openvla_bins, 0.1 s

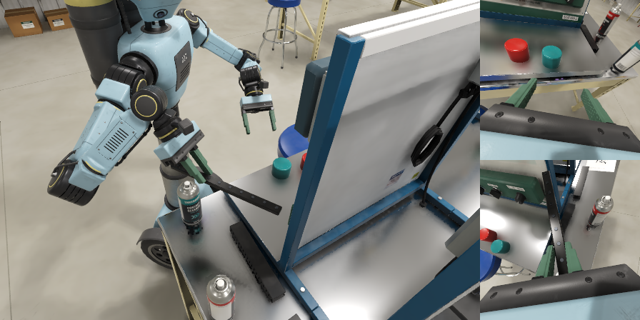R -89 36 723, 52 78 35, -48 61 -63, 21. L 76 -112 1071, 17 97 -17, -97 15 -17, 86. Camera 793, 2 -71 -71

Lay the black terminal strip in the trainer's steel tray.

135 120 136 128 119 118 1 128 128 128 128 128 128 200
